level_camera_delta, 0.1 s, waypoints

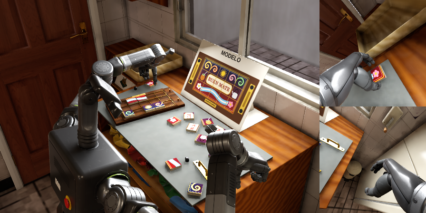R 219 775 751, 0 100 0, 93 0 38, 58, tips 15 10 125, 24 83 125, 7 83 126, -10 40 66, -22 39 60. L -108 888 1634, 0 100 0, 58 0 -82, 63, tips 15 -8 125, 24 -85 125, 7 -85 125, -10 -40 66, -22 -39 60. Base. Camera 1811, -4 54 84, 100 7 0

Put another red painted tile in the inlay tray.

R500500500500501500501t500500500i500500500m500501500r500500500l500500500 L500508500500500500493t500495500i500506500m500506500r500500500l500500499 B500499500
